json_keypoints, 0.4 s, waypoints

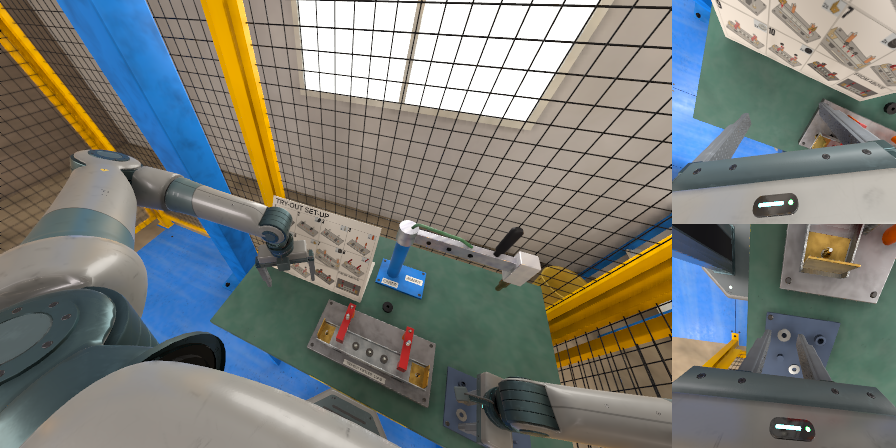R 289 -267 900, 0 0 -100, 100 -1 0, 48. L 406 307 1013, 0 0 -100, 52 -85 0, 128. Base. Camera 129 31 1668, 63 26 -73, 39 -92 0
{"right": {"points": [289.8, -266.3, 1020.3, 255.4, -266.3, 900.4, 323.1, -267.0, 900.1]}, "left": {"points": [406.5, 307.5, 1132.9, 445.2, 244.2, 1013.0, 367.6, 370.2, 1012.7]}, "base": [0.0, 0.0, 0.000]}

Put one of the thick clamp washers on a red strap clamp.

{"right": {"points": [289.4, -266.7, 1003.1, 255.3, -266.5, 883.2, 323.0, -267.2, 883.1]}, "left": {"points": [406.5, 307.3, 1132.7, 445.2, 244.1, 1012.8, 367.5, 370.0, 1012.7]}}
